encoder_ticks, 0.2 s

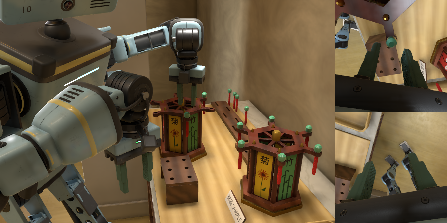R joints 109 50 -76 121 95 -102 99, 411 -219 265, 0 0 -100, -48 -88 0, 52. L joints 122 56 -89 126 -78 95 -17, 385 230 276, -1 0 -100, 100 5 -1, 34. Torso joints 453. Base. Camera 695 -737 683, -34 85 -40, 93 35 -3
3289,2622,1186,3420,3135,889,3175,52,3438,2681,1039,3478,1160,3128,1858,34,453,0,0,2048

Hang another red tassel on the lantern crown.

3290,2620,1186,3421,3135,888,3178,52,3438,2685,1039,3480,1159,3127,1856,34,453,-7,12,2043
